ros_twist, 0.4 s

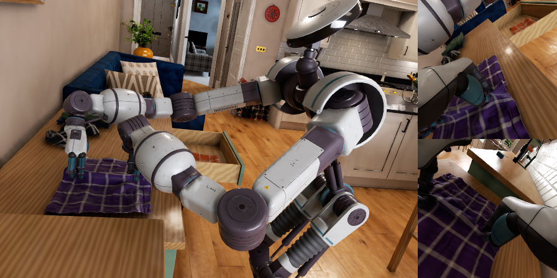R 879 1 868, 1 0 -100, -7 100 0, 0, tips 21 44 153, 30 61 154, 5 59 153. L 682 -18 868, -1 0 -100, -9 100 0, 0, tips 21 -45 153, 30 -63 155, 5 -59 153. Base. Camera 668 1022 1436, -21 -91 -35, -97 16 15

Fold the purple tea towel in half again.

right_twist: {linear: {x: -0.002, y: 0.002, z: 0.048}, angular: {x: 0.00, y: 0.00, z: -0.02}}
right_gripper: {position: 0.000}
right_thumb: {thumb_x: 0.000, thumb_y: 0.000, thumb_z: 0.000}
right_index: {index_x: 0.000, index_y: 0.000, index_z: 0.000}
right_middle: {middle_x: 0.000, middle_y: 0.000, middle_z: 0.000}
left_twist: {linear: {x: 0.001, y: 0.000, z: 0.046}, angular: {x: 0.00, y: 0.00, z: 0.00}}
left_gripper: {position: 0.000}
left_thumb: {thumb_x: 0.000, thumb_y: 0.000, thumb_z: 0.000}
left_index: {index_x: 0.000, index_y: 0.000, index_z: 0.000}
left_middle: {middle_x: 0.000, middle_y: 0.000, middle_z: 0.000}
cmd_vel: {linear: {x: 0.000, y: 0.000}, angular: {z: 0.000}}
